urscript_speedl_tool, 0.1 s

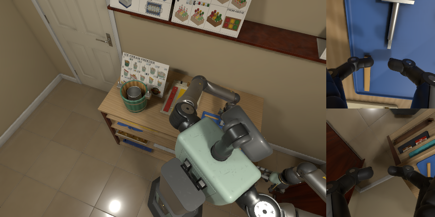R 646 1106 183, 0 100 0, -64 0 77, 22, tips 0 -20 128, 23 103 129, 0 19 130, -23 102 130. L 506 1288 691, 1 100 5, -33 5 -94, 21, tips 0 21 129, 23 -103 129, 0 -18 131, -23 -103 129. Base. Camera 1327, 2 85 53, 100 -3 0

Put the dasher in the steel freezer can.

speedl(in_tool([0.000, 0.000, 0.000, 0.00, 0.00, 0.00]), a=5) # right
rq_move(212) # right
set_thumb([0.000, 0.000, 0.000]) # right
set_index([0.000, 0.000, 0.000]) # right
set_middle([0.000, 0.000, 0.000]) # right
set_ring([0.000, 0.000, 0.000]) # right
speedl(in_tool([0.031, 0.025, -0.002, 0.00, 0.00, 0.00]), a=5) # left
rq_move(212) # left
set_thumb([0.000, 0.000, 0.000]) # left
set_index([0.000, 0.000, 0.000]) # left
set_middle([0.000, 0.000, 0.000]) # left
set_ring([0.000, 0.000, 0.000]) # left
set_base([0.000, 0.000, 0.00])
